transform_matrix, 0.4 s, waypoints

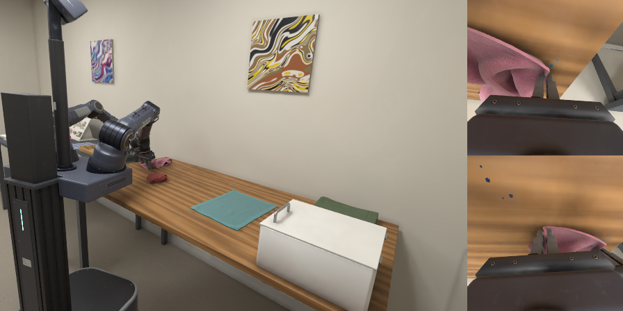R 620 25 21, 31 -3 -95, 16 99 2, 7. L 725 149 22, 43 -13 -89, 24 97 -3, 5. Base. Camera -842 -1019 550, 93 28 -23, 30 -95 8
right matrix: -0.938 0.162 0.307 0.620 0.159 0.987 -0.034 0.025 -0.309 0.017 -0.951 0.021; gripper: 0.007
left matrix: -0.870 0.243 0.429 0.725 0.204 0.970 -0.134 0.149 -0.449 -0.028 -0.893 0.022; gripper: 0.005
base: 0.000 0.000 0.000

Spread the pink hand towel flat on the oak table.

right matrix: -0.924 0.202 0.324 0.620 0.192 0.979 -0.061 0.013 -0.329 0.006 -0.944 0.061; gripper: 0.006
left matrix: -0.865 0.288 0.412 0.711 0.255 0.958 -0.134 0.151 -0.433 -0.011 -0.901 0.063
